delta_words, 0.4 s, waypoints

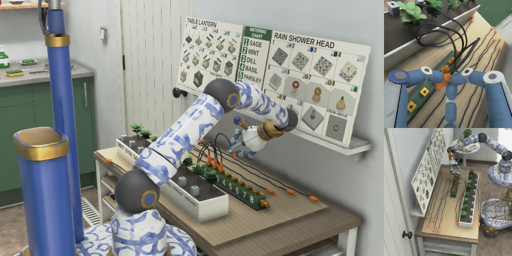R 138 618 1632, -62 60 50, 63 0 78, 9, tips 0 -16 133, 10 7 131, -4 9 129. Base. Camera 1623, 0 31 95, 100 0 0

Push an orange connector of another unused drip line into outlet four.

R left 13 down 27 away 12 tipaway 14 ccw 4 tipleft 11 close 9t500517486i484489484m505485492
